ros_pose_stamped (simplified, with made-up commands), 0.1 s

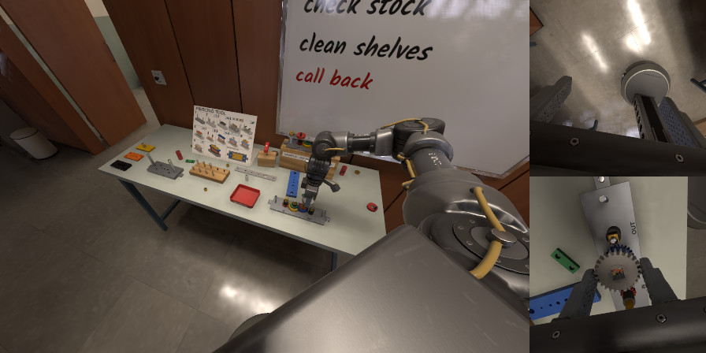R 449 -433 110, 0 0 -100, -67 74 0, 54. L 467 429 469, 0 0 -100, 0 -100 0, 110. Base. Head -28 46. Camera 122 -37 746, 61 -33 -72, -47 -88 0
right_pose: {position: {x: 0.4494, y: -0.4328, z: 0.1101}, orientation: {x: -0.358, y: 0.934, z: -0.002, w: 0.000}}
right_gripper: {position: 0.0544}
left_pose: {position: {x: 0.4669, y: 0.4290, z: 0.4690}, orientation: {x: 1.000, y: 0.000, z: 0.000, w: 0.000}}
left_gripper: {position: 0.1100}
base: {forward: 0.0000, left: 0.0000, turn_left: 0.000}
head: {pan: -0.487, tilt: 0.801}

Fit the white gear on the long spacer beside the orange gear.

right_pose: {position: {x: 0.4345, y: -0.4463, z: 0.1009}, orientation: {x: -0.358, y: 0.934, z: -0.002, w: 0.001}}
right_gripper: {position: 0.0444}
left_pose: {position: {x: 0.4664, y: 0.4287, z: 0.4693}, orientation: {x: 1.000, y: 0.000, z: 0.000, w: 0.000}}
